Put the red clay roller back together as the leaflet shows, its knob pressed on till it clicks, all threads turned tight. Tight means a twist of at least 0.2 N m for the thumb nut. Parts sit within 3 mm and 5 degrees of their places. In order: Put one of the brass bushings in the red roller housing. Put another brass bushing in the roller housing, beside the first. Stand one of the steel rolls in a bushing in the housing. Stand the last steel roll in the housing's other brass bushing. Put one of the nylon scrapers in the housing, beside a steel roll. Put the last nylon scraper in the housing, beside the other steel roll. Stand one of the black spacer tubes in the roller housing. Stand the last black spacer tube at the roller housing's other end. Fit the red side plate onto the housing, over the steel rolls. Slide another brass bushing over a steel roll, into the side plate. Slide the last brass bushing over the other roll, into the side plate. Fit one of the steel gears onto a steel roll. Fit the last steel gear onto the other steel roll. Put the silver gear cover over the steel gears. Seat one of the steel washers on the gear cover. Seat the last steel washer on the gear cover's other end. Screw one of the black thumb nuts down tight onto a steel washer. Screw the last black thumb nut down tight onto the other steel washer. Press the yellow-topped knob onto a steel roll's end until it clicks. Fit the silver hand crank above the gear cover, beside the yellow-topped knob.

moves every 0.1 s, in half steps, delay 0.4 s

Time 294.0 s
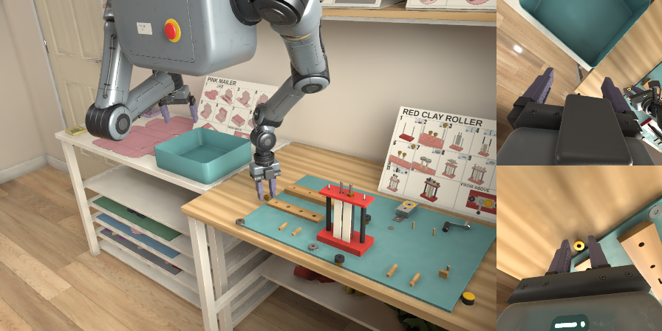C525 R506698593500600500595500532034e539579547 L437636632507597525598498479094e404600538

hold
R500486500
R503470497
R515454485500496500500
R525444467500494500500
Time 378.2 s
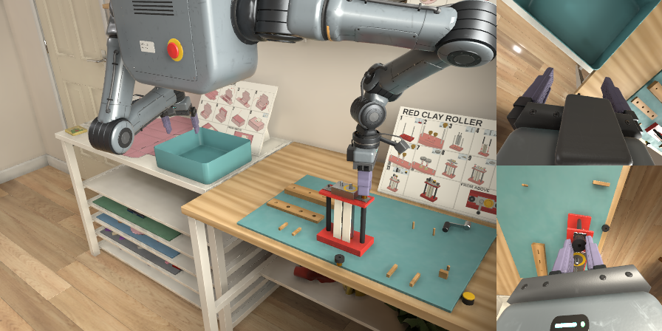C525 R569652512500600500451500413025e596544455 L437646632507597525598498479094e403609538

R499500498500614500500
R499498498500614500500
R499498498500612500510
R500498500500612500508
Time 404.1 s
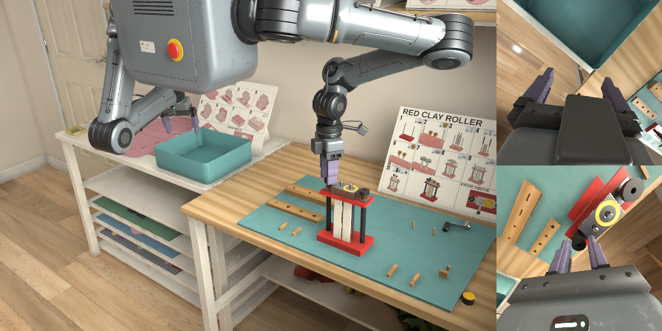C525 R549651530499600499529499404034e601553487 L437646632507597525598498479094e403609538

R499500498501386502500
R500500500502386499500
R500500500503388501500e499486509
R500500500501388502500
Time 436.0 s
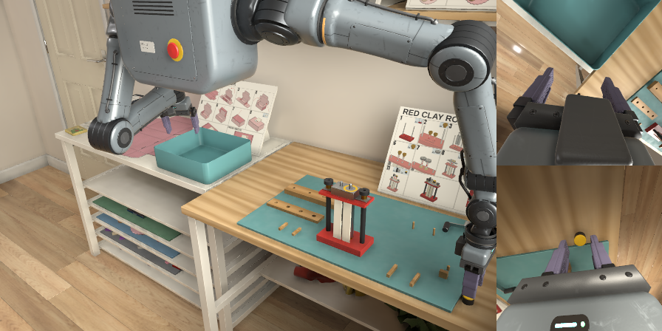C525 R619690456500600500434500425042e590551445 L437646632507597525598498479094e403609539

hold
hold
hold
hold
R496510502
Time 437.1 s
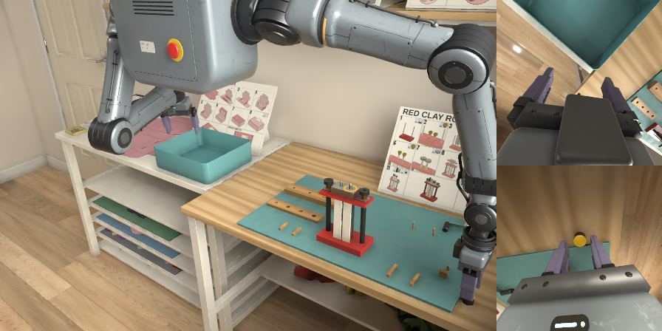C525 R618693456500600500435500424042e590553446 L437646632507597525598498479094e403609539

hold
hold
R500500500500500500460
R500500500500500500460
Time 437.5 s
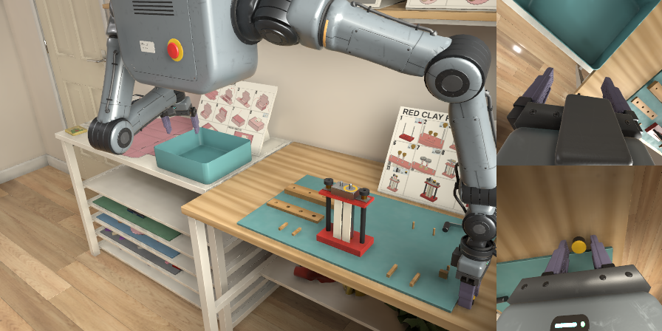C525 R617699456500600500435500424042e591558450 L437646632507597525598498479094e403609539

R500500500500500500460
hold
hold
R500500500500500500473
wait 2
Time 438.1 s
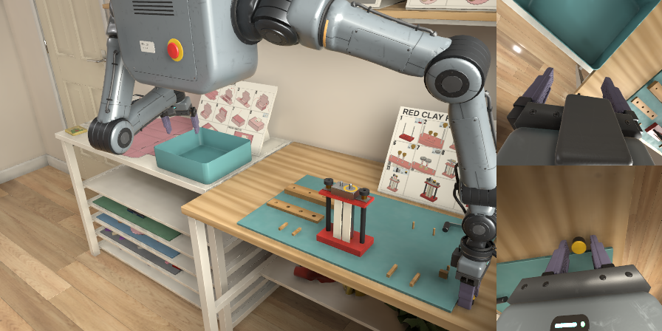C525 R617699456500600500435500424034e591558450 L437646632507597525598498479094e403609539

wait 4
R499484503500502500500
R496466506500504500500
R482450525500506500500
R463444546500508500500
R451440562500512500500
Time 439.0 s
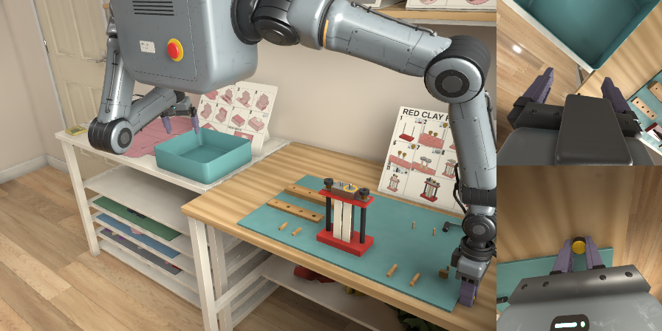C525 R617699457500600500434500424024e591558450 L437646632507597525598498479094e403609539

R447438568500512500500
R446436571501512502500
R444436572501512502500
R444436572498512501500
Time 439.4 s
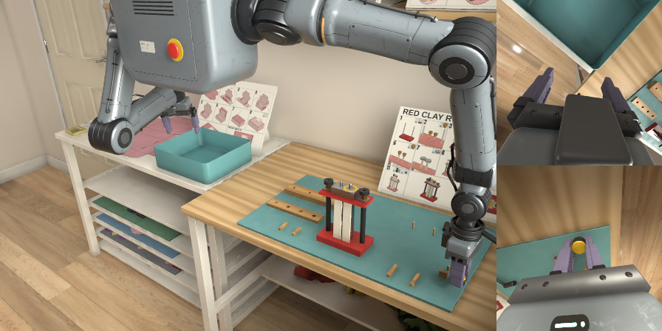C525 R612687464501600500430500428024e590550444 L437646632507597525598498479094e403609538

R444438572498512501500
R444438574501512502500
R444438572501510502500
R444436572500510500500
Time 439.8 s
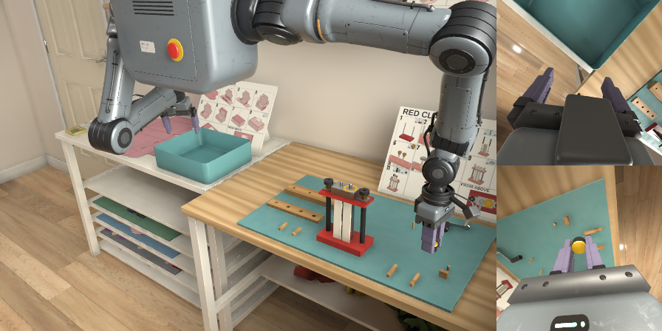C525 R600673479501600500424500435024e587543438 L437646632507597525598498479094e403609538

R446438571500510500500
R446438571498510501500e528504540
R445440569498510501500e532506556
R443456559498508501500e533508558
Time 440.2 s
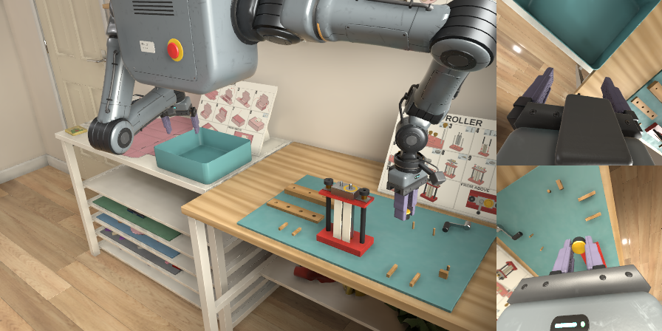C525 R588659495500600500419500441024e587541438 L437646632507597525598498479094e403609539

R441476545499508503500
R438490537501506502500
R440500532500504500500
R455512521
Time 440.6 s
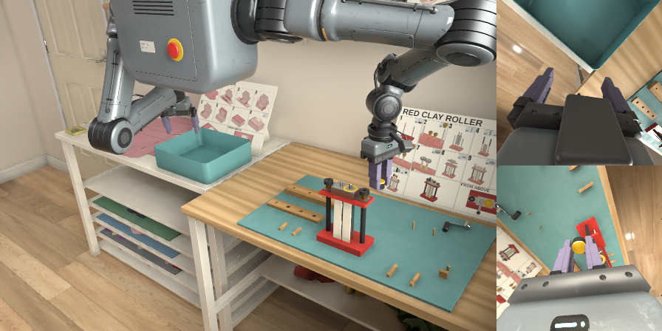C525 R576646510501600500415501448024e592542446 L437646632507597525598498479094e403609538

R477520512500502500500
R491516504
hold
hold
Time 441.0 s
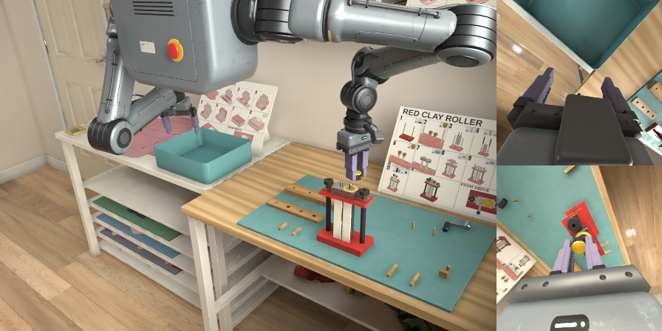C525 R563644518500600500413500451024e597546459 L437646632507597525598498479094e403610539

hold
hold
hold
hold
hold
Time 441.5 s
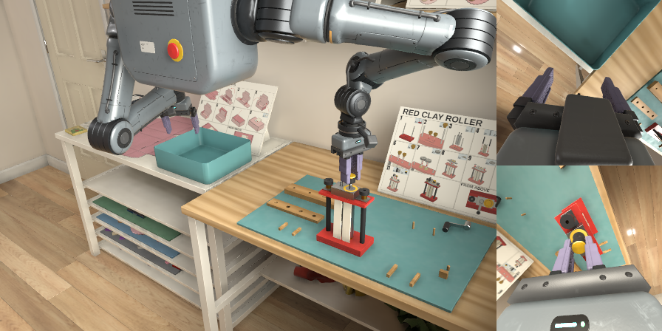C525 R561647519500600500412500452024e598548463 L437646632507597525598498479094e403610539

R502502499503498501500
R502506499
R500510500
R500512500
R500510500
R500510500
R500510500
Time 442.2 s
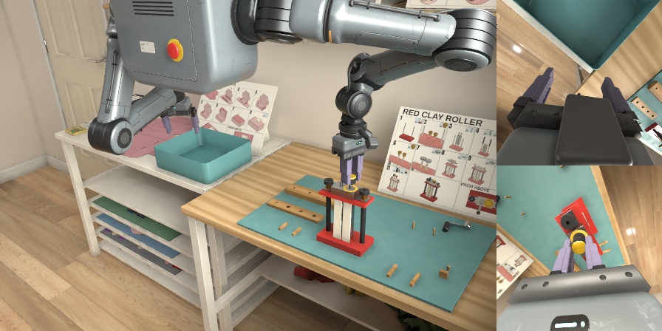C525 R561647519500600501413500451024e598548461 L437646632507597525598498479094e403610539

R500510500
R500512500
R500510500
hold
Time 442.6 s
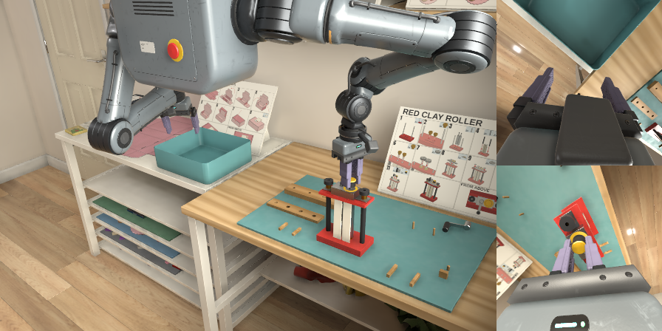C525 R561650519500600501413500451024e598549462 L437646632507597525598498479094e403610539

R500500500
hold
hold
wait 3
R500504500
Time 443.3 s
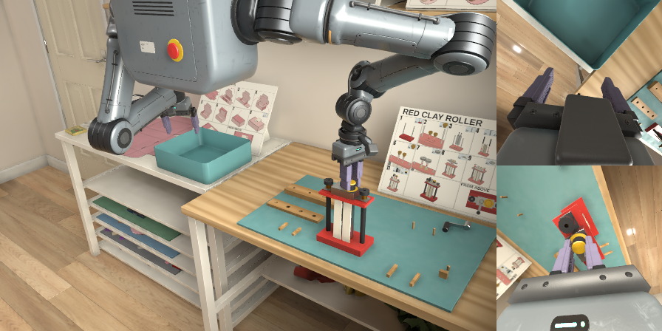C525 R561652519500600501413500451024e598550462 L437646632507597525598498479094e403610539

R500508500
R500512500
R500516500
hold
R500512500
R500508500
R500502500
R500500500
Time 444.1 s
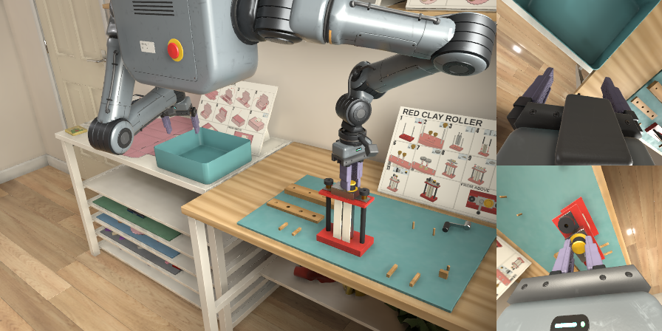C525 R561652519500600501413500451024e598550462 L437646632507597525598498479094e403609539

hold
hold
R500500500500500500510
R500500500500500500508
hold
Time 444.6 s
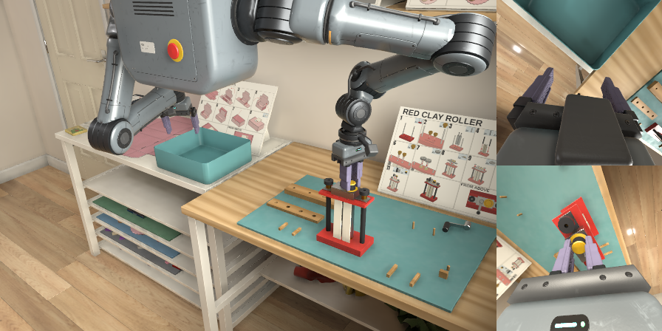C525 R561652519500600501413500451024e598550462 L437646632507597525598498479094e403610539

hold
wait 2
R500494500
R500480500
R500464500
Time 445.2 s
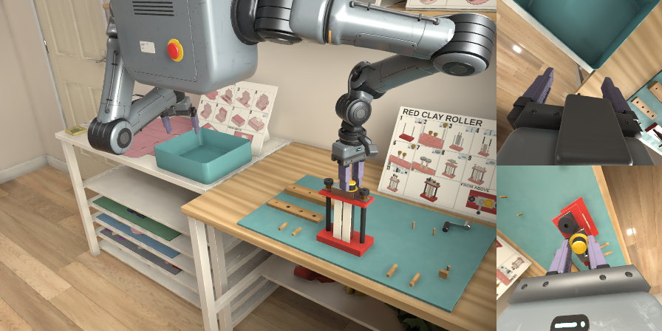C525 R561652519500600501413500451032e598550462 L437646632507597525598498479094e403610539

R500450500
R514454503505508502497
R540468507518524506500
R563492510525534507500
R583520512527536506500
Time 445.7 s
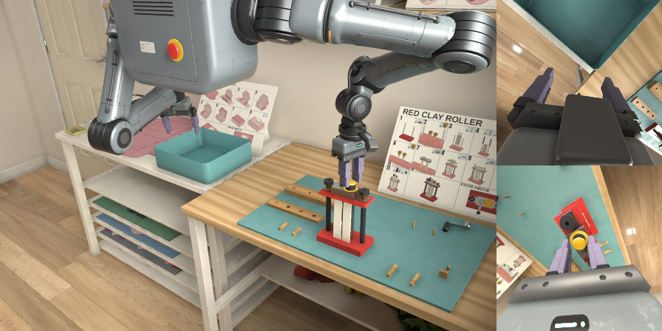C525 R561648519500600501413500451032e598549461 L437646632507597525598498479094e403610539

R594538516528536505500
R597544513528538505500
R596548511530538505500
R593554510529536503500
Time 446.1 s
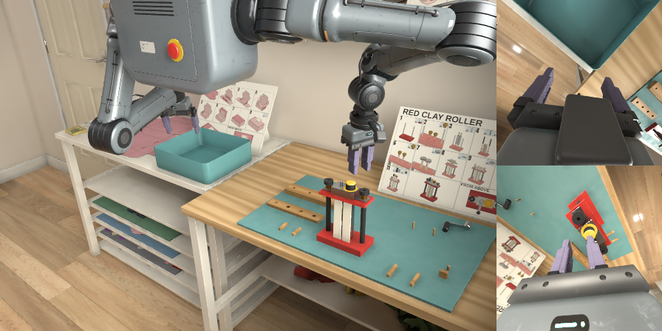C525 R569641520498599512406502465029e593543448 L437646632507597525598498479094e403610539

R591558509525534498500
R589562510524530494500
R585566510523528492500
R582568509521528493500
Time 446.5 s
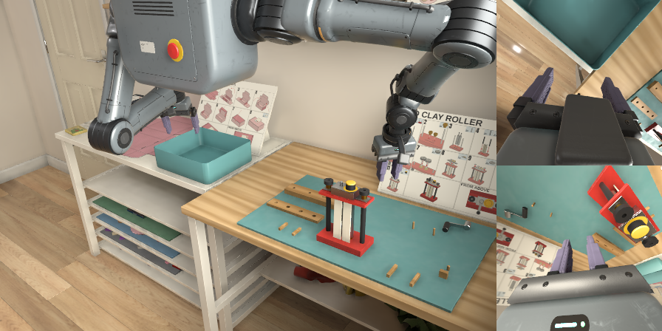C525 R589650524500595533400502493029e588541439 L437646632507597525598498479094e403610539

R579570507521530493500e515548546
R579572507521530493500e514556553
R577570506521528493500
R570566505521526493500
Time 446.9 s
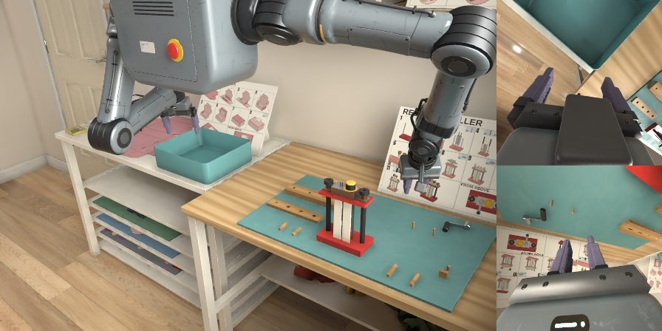C525 R609663526511587548401504517029e590546443 L437646632507597525598498479094e403610539

R554556503517522495500
R531542502511516495500
R513526501506510498500
R503512501
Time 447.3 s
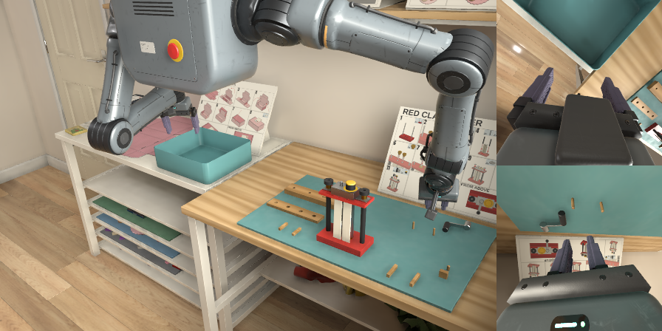C525 R626678528526578557407503538029e592558453 L437646632507597525598498479094e403610539

R503504501
R500502500
hold
hold
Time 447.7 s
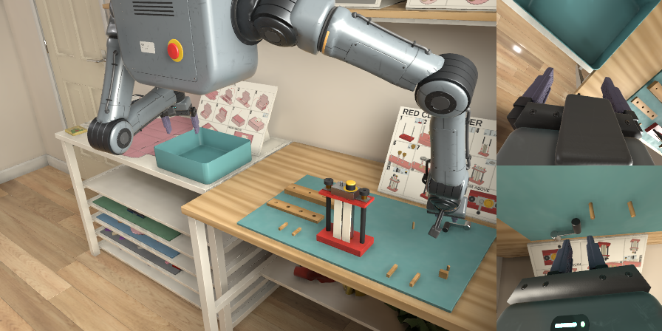C525 R634687528535572560413502549029e591569459 L437646632507597525598498479094e403610539

hold
hold
hold
hold
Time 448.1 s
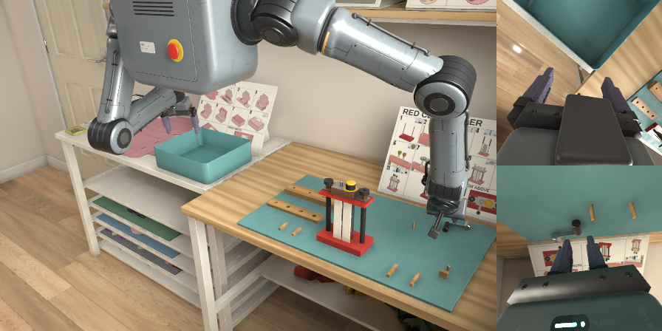C525 R634688528535572560413502549029e590569460 L437646632507597525598498479094e403610539

R501508502499504498500
R503518503499508498500
R502524504500508500500
R501526502
R500524500
R500520500
hold
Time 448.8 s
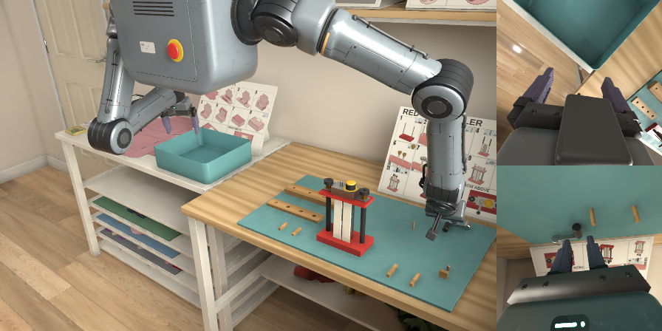C525 R634690528538572558415502553029e590571461 L437646632507597525598498479094e403610539

hold
R500500500
R500500500500500500470
hold
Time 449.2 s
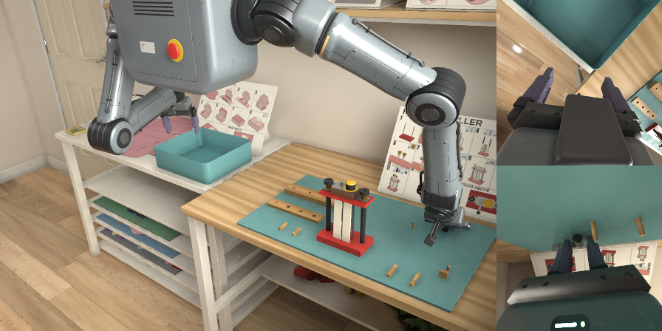C525 R635695529539572558415502553029e588576464 L437646632507597525598498479094e403610539

hold
hold
hold
hold
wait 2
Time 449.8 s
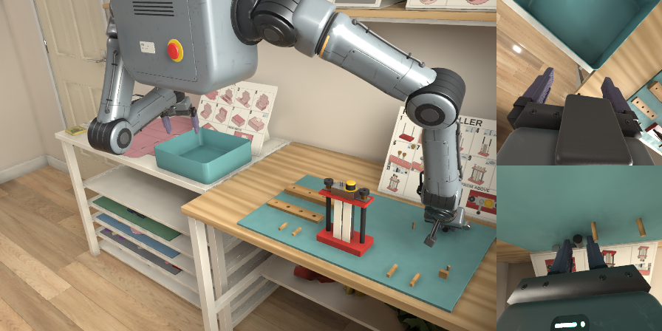C525 R635695529539572558416502553023e588576464 L437646632507597525598498479094e403610539

R500486500
R498470501498500501500
R488458498488490503500e523446482
R471450497476480506500
R448442496466472508500
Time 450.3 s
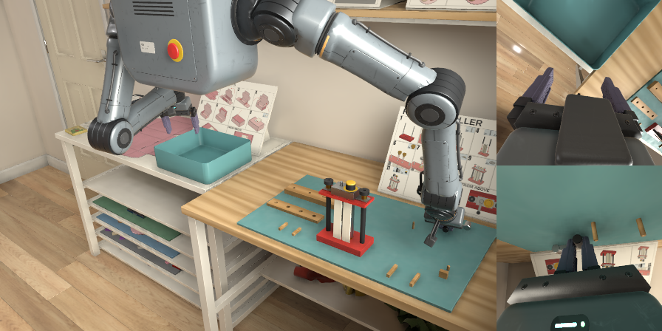C525 R634695529538572558415502553015e588576464 L437646632507597525598498479094e403610539

R426436495461466510500
R419434493459464511500
R416432492456462510500
R415432490456462510500
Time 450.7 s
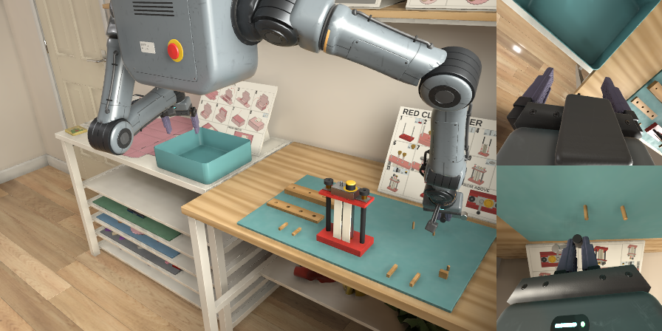C525 R630685528531580552411506545015e592565460 L437646632507597525598498479094e403610539

R414432491456464510500
R414434491456464510500
R414438491456464510500e524482557
R419442489458464503500
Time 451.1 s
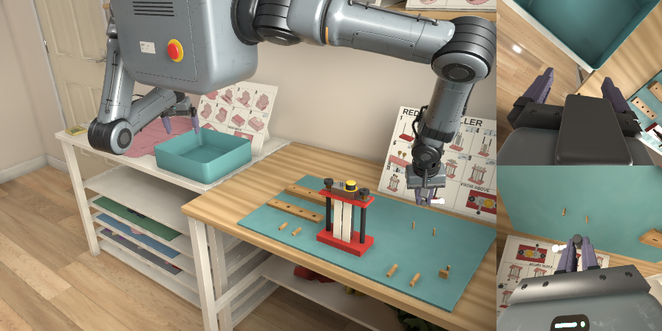C525 R612670527514594531402509516015e594551454 L437646632507597525598498479094e403610539

R424446489456464495500
R424454491458464488500e523496625
R428458494460464482500e518480655
R431460492462466482500e503468679
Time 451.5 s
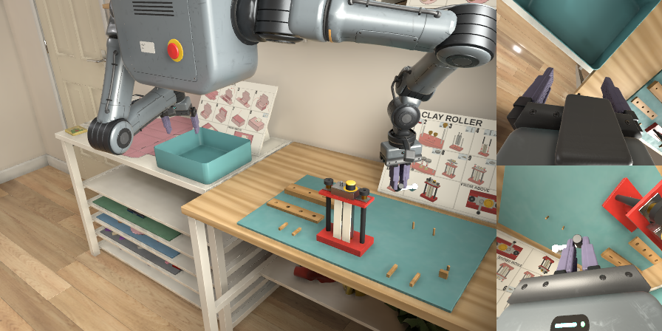C525 R593656525503600503401503488015e598546460 L437646632507597525598498479094e403610539

R433462492462468483500e478454699
R434462493463468485500e451448706
R434462493465468484500e423454701
R434468489467472484500e403472676 Le506500498
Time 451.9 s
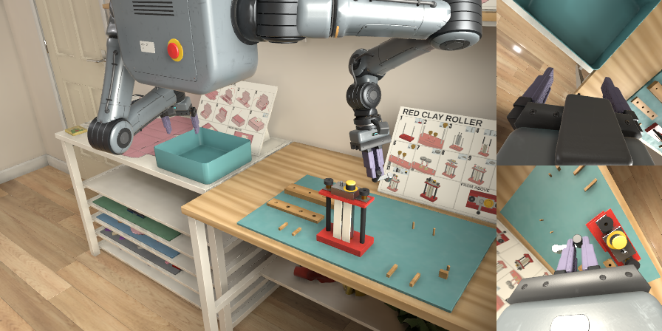C525 R577646523516596476408505460015e602544485 L437646632507597525598498479094e403609539

R438476483474476485500e398490644
R440486476478480485500e393506617 Le498504501
R440492471483482486500e385514603
R450500474486484488500e390516584
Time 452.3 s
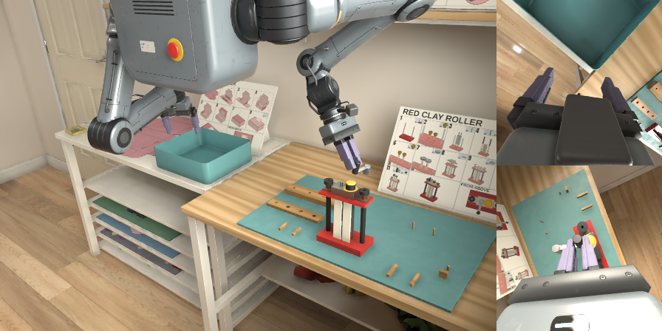C525 R563638521534584459421502439015e593534527 L437646632507597525598499479094e403609539

R469512483490488491500e410516558
R488518492493494494500e439514535
R495510498e475506513
Re496496502
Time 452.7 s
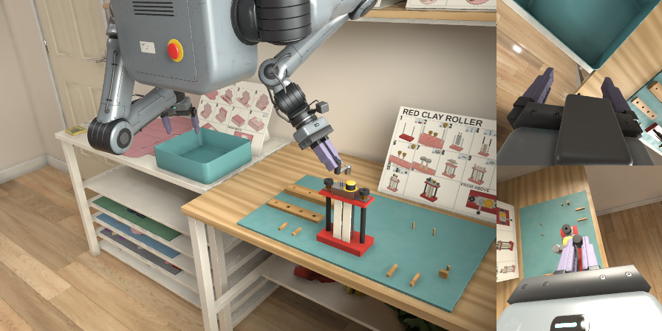C525 R549635516550573454432500427015e569534554 L437646632507597525598499479094e403610539

hold
hold
hold
hold
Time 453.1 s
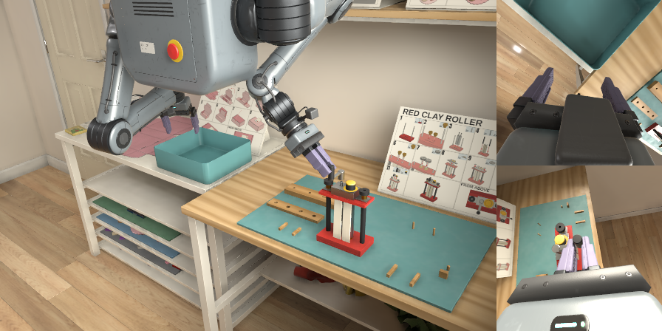C525 R546638514554569453435500424015e556537563 L437646632507597525598498479094e402610539

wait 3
R500502500
R499504498503502501500
R499506498
R500506500
R500508500
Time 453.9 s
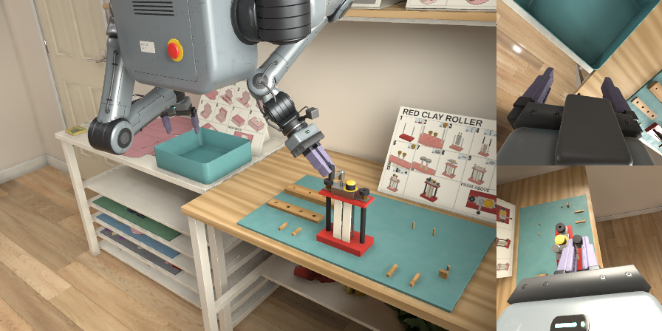C525 R547638514554570453435500424015e556536563 L437646632507597525598498479094e403610539

R500510500
R500510500
R498508501
R500508500
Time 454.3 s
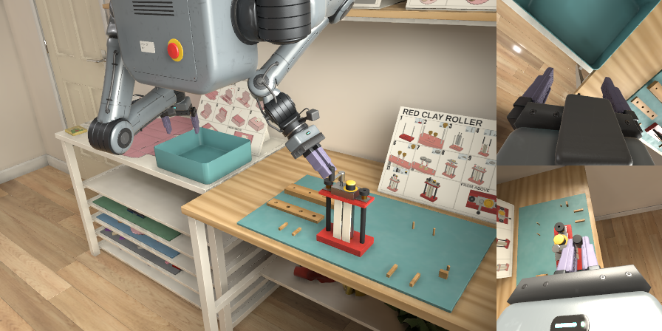C525 R547639514553570453434500425015e556537562 L437646632507597525598498479094e403610539

R500508500
R500508500
R500510500
R500508500
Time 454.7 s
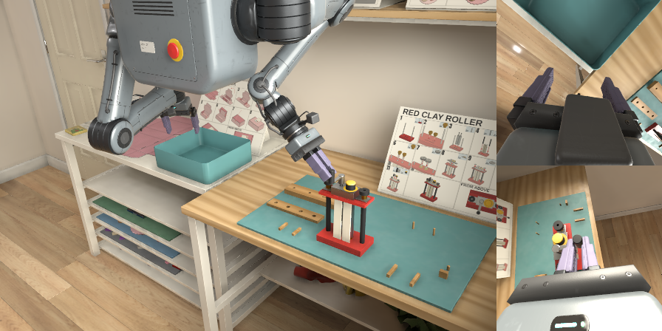C525 R546641514553570453434500425015e556539562 L437646632507597525598498479094e403610539

hold
hold
R500500500500500500510
R500500500500500500508
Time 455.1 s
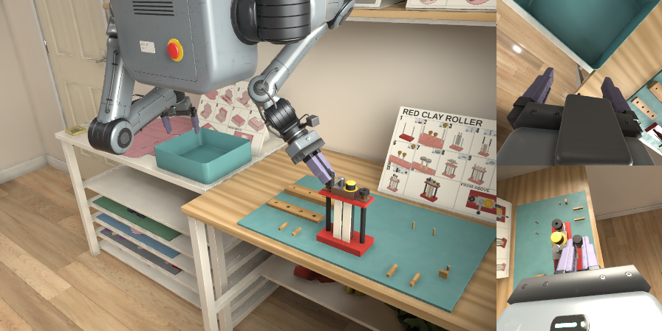C525 R547643514553570453434500425015e556540562 L437646632507597525598498479094e403610539

hold
hold
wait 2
R495494504500500500517
R486484513
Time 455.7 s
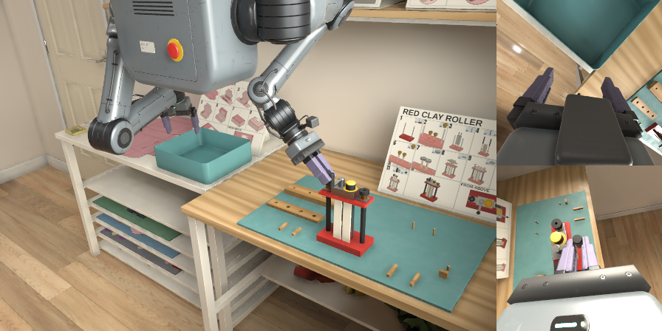C525 R547643514554570453434500425015e555541563 L437646632507597525598498479094e403610539

R480470524
R476458536e484456509
R480452550e470430515
R485450563e470420511
